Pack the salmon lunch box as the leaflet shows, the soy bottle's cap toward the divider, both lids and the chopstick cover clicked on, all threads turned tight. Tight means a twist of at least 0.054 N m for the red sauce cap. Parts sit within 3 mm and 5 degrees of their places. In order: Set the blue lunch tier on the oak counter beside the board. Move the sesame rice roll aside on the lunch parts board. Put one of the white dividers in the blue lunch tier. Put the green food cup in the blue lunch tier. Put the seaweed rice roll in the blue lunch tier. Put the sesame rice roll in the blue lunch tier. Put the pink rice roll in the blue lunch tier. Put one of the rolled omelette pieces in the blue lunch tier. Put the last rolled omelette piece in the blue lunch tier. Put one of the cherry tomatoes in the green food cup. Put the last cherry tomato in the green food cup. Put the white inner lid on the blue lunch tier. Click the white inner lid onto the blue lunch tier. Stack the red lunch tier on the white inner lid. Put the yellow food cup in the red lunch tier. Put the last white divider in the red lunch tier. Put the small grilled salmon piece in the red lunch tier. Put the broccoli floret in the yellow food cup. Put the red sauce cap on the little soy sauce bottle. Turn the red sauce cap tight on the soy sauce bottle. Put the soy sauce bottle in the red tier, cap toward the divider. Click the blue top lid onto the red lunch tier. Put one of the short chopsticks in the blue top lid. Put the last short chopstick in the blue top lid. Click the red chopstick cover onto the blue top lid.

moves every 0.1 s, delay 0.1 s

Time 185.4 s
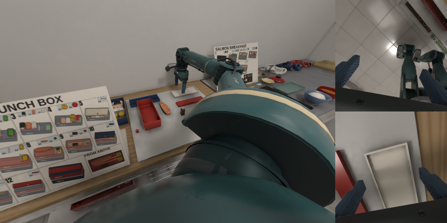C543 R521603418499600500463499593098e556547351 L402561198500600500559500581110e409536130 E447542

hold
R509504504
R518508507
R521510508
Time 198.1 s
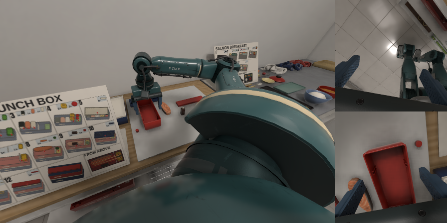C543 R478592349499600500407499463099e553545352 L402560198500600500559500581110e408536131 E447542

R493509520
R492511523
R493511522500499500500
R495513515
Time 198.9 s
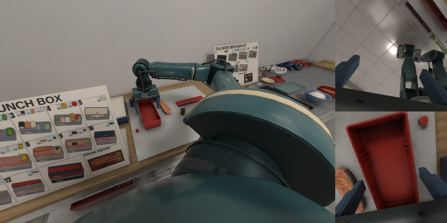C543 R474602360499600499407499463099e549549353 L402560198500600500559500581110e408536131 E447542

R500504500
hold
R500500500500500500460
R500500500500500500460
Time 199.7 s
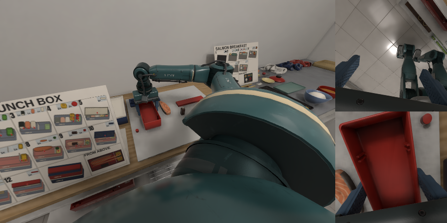C543 R474604360499600499407499463084e550549353 L402560198500600500559500581110e408536131 E447542

R500500500500500500490
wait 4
R500494500
R499487500
R492477499
R484471498
R477471497
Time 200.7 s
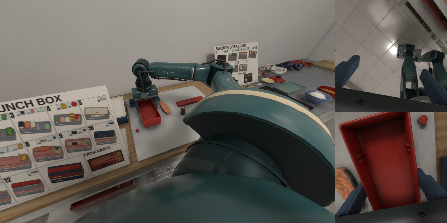C543 R472597360499600499407499463084e546547354 L402560198500600500559500581110e408536131 E447542

R473476497
R475488497
R480500498
R489503499
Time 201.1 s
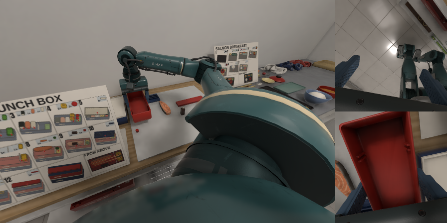C543 R461589358500600499407499463084e535547355 L402560198500600500559500581110e408536131 E447542

R496502499
hold
R500500500
R498499501
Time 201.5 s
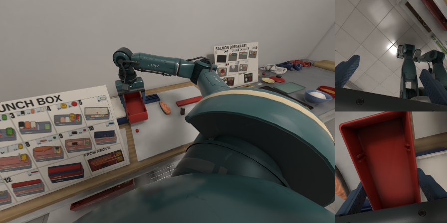C543 R459590358499600500407499463084e534547355 L402560198500600500559500581110e408536131 E447542

R488499505
R477498508500500499500
R471498509500500498500
R470498509500500498500
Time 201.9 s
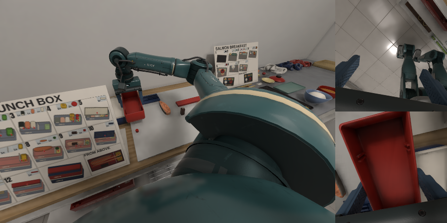C543 R453590360500600499407500463084e525547355 L402560198500600500559500581110e408536131 E447542

R471499510500500498500
R471498510
R471498510501500498500
R472499509
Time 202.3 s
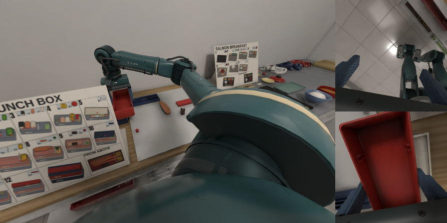C543 R440589365503600499407503463084e509546352 L402560198500600500559500581110e408536131 E447542

R475501508500500499500
R480503506500500499500
R489504504
R496504501
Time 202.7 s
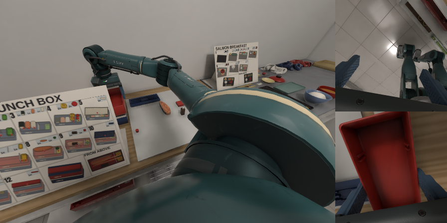C543 R430590368506600499407505463084e499545348 L402560198500600500559500581110e408536131 E447542

R500503500
R500502500
R499501502
R499500503
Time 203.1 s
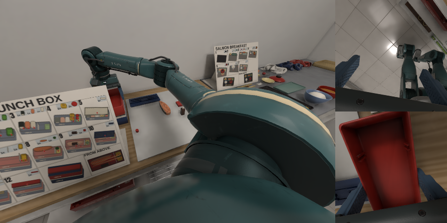C543 R430592368506600499407505463084e498545348 L402560198500600500559500581110e408536131 E447542

hold
R500500501502500501500
R500501501
R500501500502500501500
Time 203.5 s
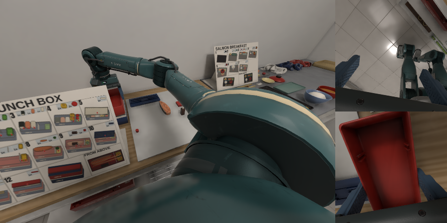C543 R429592368506600500407505463084e498545348 L402560198500600500559500581110e408536131 E447542

R498501500
R497500499
R498500500500500501500
R499500500499500502500
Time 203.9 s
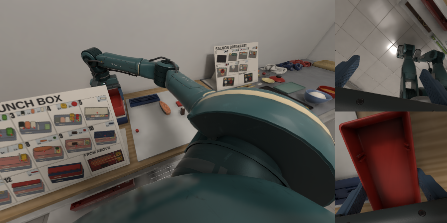C543 R429592368505600501407505463084e499546349 L402560198500600500559500581110e408536131 E447542

R500501500499500504500
R500502500499500505500
R500502500
R500502500499500501500
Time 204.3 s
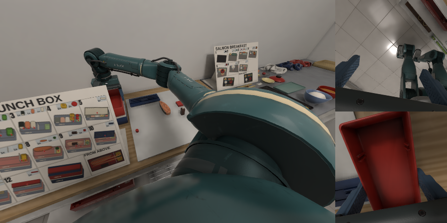C543 R429593368500600500407500463084e502547350 L402560198500600500559500581110e408536131 E447542

R500503500
R500503500
hold
R499503500
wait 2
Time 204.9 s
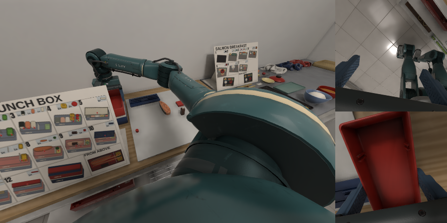C543 R429593368500600500407499463084e502547350 L402560198500600500559500581110e408536131 E447542

R500502500
R500501501499500500514
R500501501499500500512
hold
R501500499
R501497499
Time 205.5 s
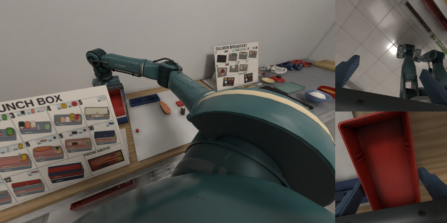C543 R429593369499600499407499463096e502547350 L402560198500600500559500581110e408536131 E447542

R500484500
R503471500500502500500
R517472499500512500500
R534483499500524500500
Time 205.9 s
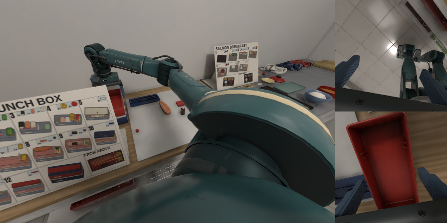C543 R430585368499600499406499466096e505543351 L402560198500600500559500581110e408536131 E447542

R546492499500533500500
R551498498500537499460
R553500498499539499460
R553501498499539500460
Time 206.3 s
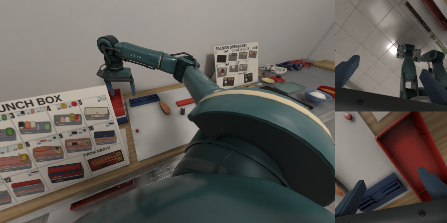C543 R450582368499600500401499515092e526545355 L402560198500600500559500581110e408536131 E447542

R554501498499539500460
R554501498499539499460e552495495
R553501497499539499460
R553500497500538499460
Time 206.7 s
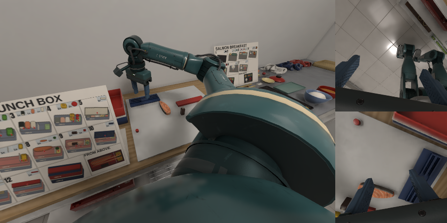C543 R473583367499600500426499567056e549544353 L402561198500600500559500581110e408536131 E447542

R553500498500538499465
R553500498499539500500
R553501498499539500500
R553500498500538500500
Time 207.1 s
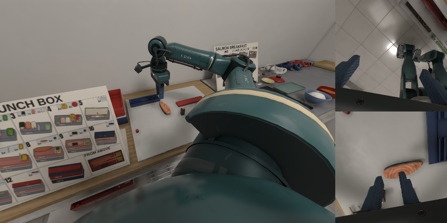C543 R496583366499600500475499597020e571542344 L402561198500600500559500581110e408536130 E447542

R553500497500538500500
R552500498499539500500
R552500498499538499500
R552500498499538499500
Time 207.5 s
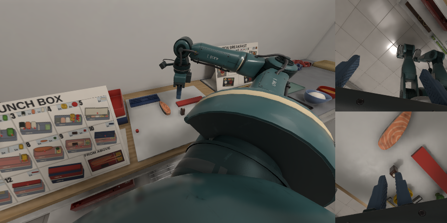C543 R519583365499600501532500595016e588538330 L402561198500600500559500581110e408536131 E447542

R552501498500538500500e529493461
R552505498500537500500e526495460
R546516498500534500500e520497465
R538528498500528500500
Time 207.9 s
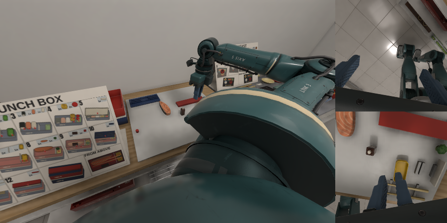C543 R542584365499600501578500563016e600536313 L402561198500600500559500581110e408536131 E447542

R524540499500518500500
R512545500500508499500
R504529500500502499500
R501510500
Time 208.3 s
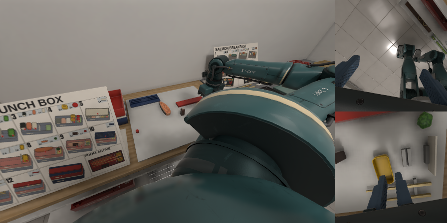C543 R551602364500600500590500543016e601535309 L402561198500600500559500581110e409536130 E447542

R500500500500500500500
hold
R499501500
R499509500
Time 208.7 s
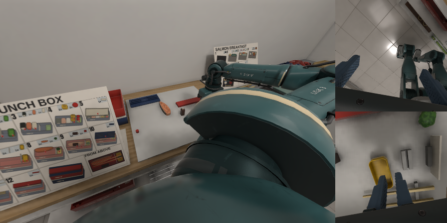C543 R551602364500600501590500543016e601535309 L402561198500600500559500581110e409536130 E447542

R498516501e498505505
R498517501
R499515501
R500509500
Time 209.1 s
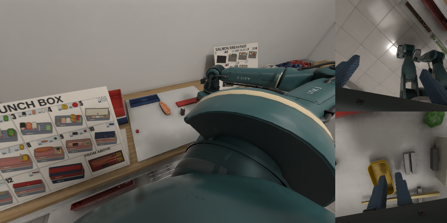C543 R550608364500600500590500543016e601536311 L402561198500600500559500581110e409536130 E447542

hold
hold
R500500500500499500494
hold
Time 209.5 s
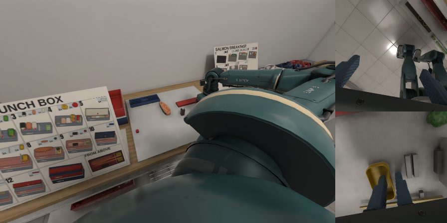C543 R550610365500600501590500544013e601536311 L402561198500600500559500581110e409536130 E447542

R500500500500500500495
R500500500500500500497
R500500500500500500497
hold
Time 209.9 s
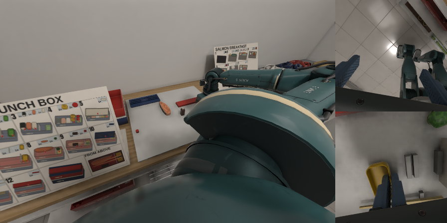C543 R550610365500600501590500544003e601536311 L402561198500600500559500581110e409536130 E447542

hold
hold
R500494500500500500497
R500485500
R500469500
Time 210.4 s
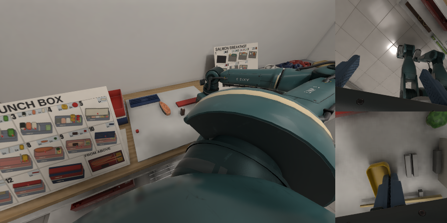C543 R550607365500600501590500544002e601536311 L402561198500600500559500581110e409536130 E447542

R498456499500499500504e502500495
R490451498500496500500e499502502
R480455498500493500500e495501511
R466468498500488500500e488501524
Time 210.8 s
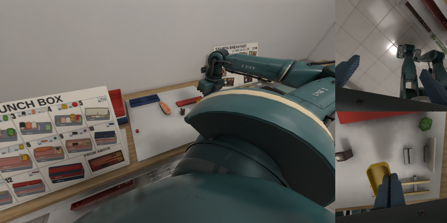C543 R547589364500600501588500547002e601535310 L402561198500600500559500581110e408536131 E447542

R454481497499483500500e482504534
R448491496499481500500e476505539
R447497496500480500500e471507540
R447498496500480500500
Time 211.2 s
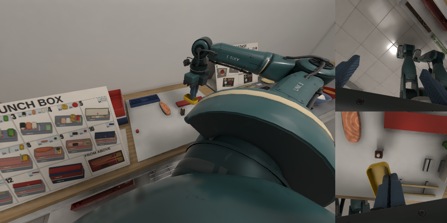C543 R525582362500600500571500570002e591538327 L402561198500600500559500581110e409536130 E447542

R447498496500480501500
R447499496500481500500
R447499496500481500500
R447499496500480501500
